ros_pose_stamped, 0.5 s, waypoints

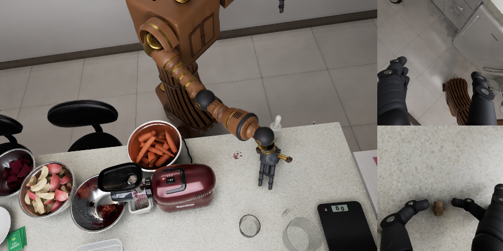R 814 -310 5, 35 1 -94, 19 -98 6, 41, tips 0 -30 129, 23 102 130, 0 28 130, -23 102 130. L 418 373 254, 43 -6 -90, -4 -100 5, 126, tips 0 76 145, 23 -74 147, 0 -74 147, -23 -74 147. Camera 915 -784 1200, -40 29 -87, 74 66 -12
right_pose: {position: {x: 0.8137, y: -0.3097, z: 0.0049}, orientation: {x: 0.979, y: 0.101, z: 0.177, w: 0.012}}
right_gripper: {position: 0.0408}
right_thumb: {thumb_x: 0.0000, thumb_y: -0.0301, thumb_z: 0.1290}
right_index: {index_x: 0.0230, index_y: 0.1018, index_z: 0.1298}
right_middle: {middle_x: 0.0000, middle_y: 0.0284, middle_z: 0.1303}
right_ring: {ring_x: -0.0230, ring_y: 0.1017, ring_z: 0.1300}
left_pose: {position: {x: 0.4182, y: 0.3727, z: 0.2538}, orientation: {x: 0.975, y: -0.016, z: 0.221, w: 0.029}}
left_gripper: {position: 0.1261}
left_thumb: {thumb_x: 0.0000, thumb_y: 0.0757, thumb_z: 0.1449}
left_index: {index_x: 0.0230, index_y: -0.0741, index_z: 0.1465}
left_middle: {middle_x: 0.0000, middle_y: -0.0741, middle_z: 0.1465}
left_ring: {ring_x: -0.0230, ring_y: -0.0741, ring_z: 0.1465}

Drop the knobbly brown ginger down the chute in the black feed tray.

right_pose: {position: {x: 0.8015, y: -0.3093, z: 0.0030}, orientation: {x: 0.991, y: 0.081, z: 0.107, w: 0.006}}
right_gripper: {position: 0.0406}
right_thumb: {thumb_x: 0.0000, thumb_y: -0.0302, thumb_z: 0.1298}
right_index: {index_x: 0.0230, index_y: 0.1022, index_z: 0.1292}
right_middle: {middle_x: 0.0000, middle_y: 0.0280, middle_z: 0.1302}
right_ring: {ring_x: -0.0230, ring_y: 0.1028, ring_z: 0.1288}
left_pose: {position: {x: 0.4182, y: 0.3728, z: 0.2538}, orientation: {x: 0.975, y: -0.017, z: 0.221, w: 0.029}}
